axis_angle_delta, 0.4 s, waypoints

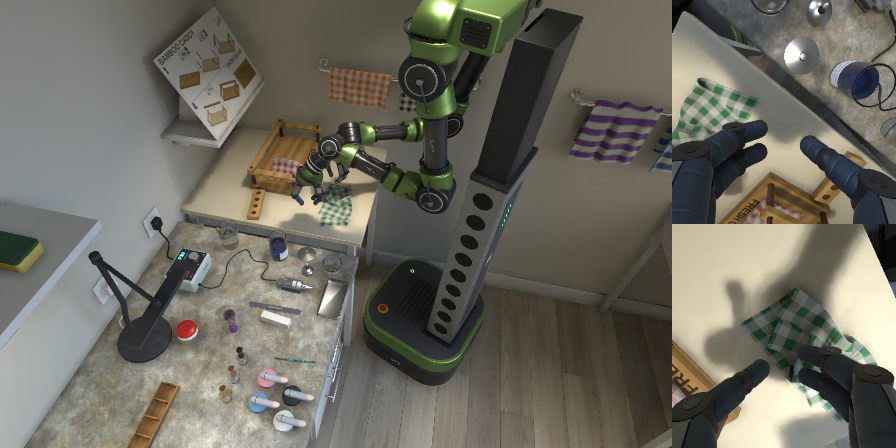R 442 114 91, 0 0 -100, -99 13 0, 24, tips 0 -21 146, 12 20 147, -12 19 147. L 395 331 156, 9 0 -100, 55 83 5, 28, tips 0 23 145, 12 -23 147, -12 -22 147. Base. Camera -340 1166 1219, 41 -55 -73, -80 -60 0

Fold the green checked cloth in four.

right position: 1.3 -1.5 -0.5; rotation: 0.00 0.00 1.00 18.1; gripper: 2.4; thumb: 0.0 0.0 0.0; index: 0.0 0.0 0.0
left position: -1.8 -4.5 -3.3; rotation: 0.09 0.26 -0.96 14.2; gripper: 2.2; thumb: 0.0 -0.4 0.0; index: 0.0 0.3 -0.1; middle: 0.0 0.3 0.0
base: 0.0 0.0 0.0
